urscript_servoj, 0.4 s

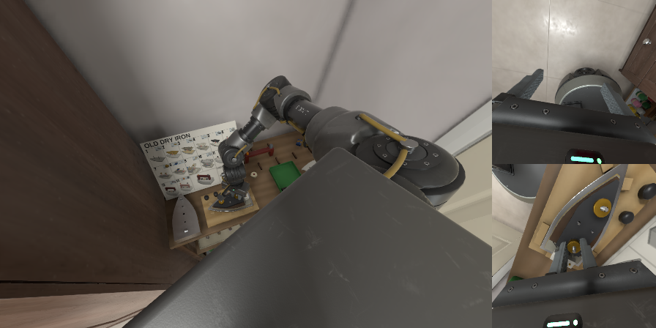R joints 73 29 -125 103 -50 -23 -136, 396 -233 863, 0 0 -100, 90 43 0, 23. L joints 0 4 129 38 3 -41 118, -57 452 569, 0 0 -100, 93 -36 0, 110. Torso joints 923. Base. Head -40 55. Camera 106 -46 1608, 44 -37 -82, -64 -77 0
servoj([1.2765, 0.5089, -2.1796, 1.7990, -0.8709, -0.4059, -2.3696]) # right
rq_move(201) # right
servoj([-0.0011, 0.0619, 2.2468, 0.6661, 0.0477, -0.7172, 2.0619]) # left
rq_move(0) # left
set_torso([0.923])
set_base([0.000, 0.000, 0.0000])
set_head([-0.6975, 0.9591])

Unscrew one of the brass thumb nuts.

servoj([1.2568, 0.5253, -2.1425, 1.7969, -0.8952, -0.4136, -2.3179]) # right
rq_move(166) # right
servoj([0.0002, 0.0596, 2.2475, 0.6720, 0.0467, -0.7195, 2.0616]) # left
set_base([0.000, 0.000, -0.0003])
